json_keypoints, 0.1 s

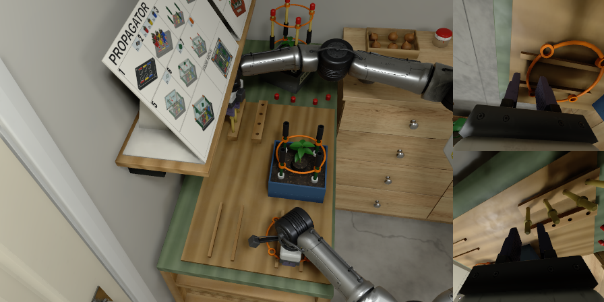R 706 -414 153, 1 0 -100, -50 -87 0, 31. L 587 103 63, 0 1 -100, -26 -97 -1, 30. Base. Camera 726 545 1093, 1 -63 -77, -100 7 -7
{"right": {"points": [705.5, -414.5, 272.9, 719.0, -392.3, 153.0, 693.5, -436.6, 152.8]}, "left": {"points": [586.7, 102.8, 183.1, 580.7, 79.1, 63.0, 593.6, 127.8, 63.3]}, "base": [0.0, 0.0, 0.000]}

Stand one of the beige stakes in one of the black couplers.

{"right": {"points": [708.3, -414.1, 251.0, 721.1, -392.5, 131.0, 695.6, -436.7, 131.1]}, "left": {"points": [585.9, 102.4, 182.7, 579.8, 78.7, 62.6, 592.7, 127.4, 62.8]}}
